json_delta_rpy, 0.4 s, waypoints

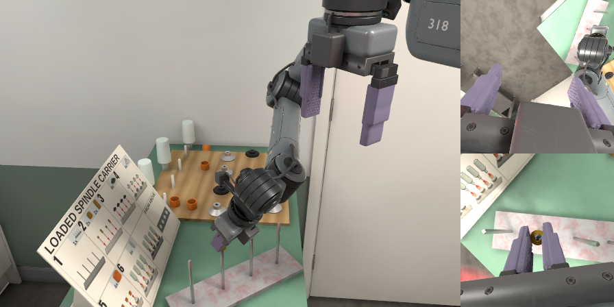R 425 -259 161, 12 -48 -87, -97 -24 0, 18. L 392 -3 538, 0 0 -100, 0 -100 0, 94. Base. Camera 757 310 738, -47 -74 -47, -84 54 -1

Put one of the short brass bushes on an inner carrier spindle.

{"right": {"position": {"x": 0.6, "y": 0.3, "z": -8.7}, "grip": 0.10}, "base": {"forward": 0.1, "left": 0.2, "turn_left": 0.0}}
